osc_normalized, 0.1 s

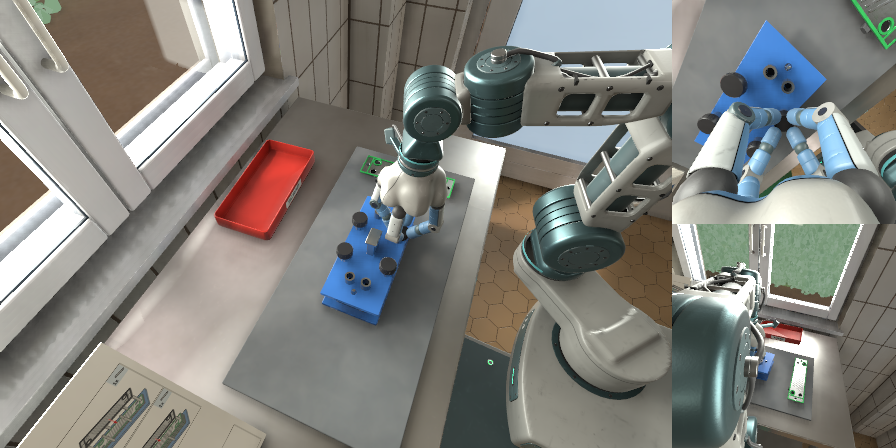R 452 -15 1027, 1 1 -100, -100 4 0, 19, tips 0 -19 157, 19 0 158, 0 19 157, -19 0 157. Base. Camera 380 379 1570, 27 -52 -81, -89 -45 -2

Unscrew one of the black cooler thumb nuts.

[0.001, -0.001, 0.006, 0.000, 0.000, 0.000, 0.67, 0.000, -0.022, 0.001, 0.020, 0.000, -0.004, 0.000, 0.019, -0.001, -0.023, 0.000, -0.002, 0.000, 0.000, 0.000]
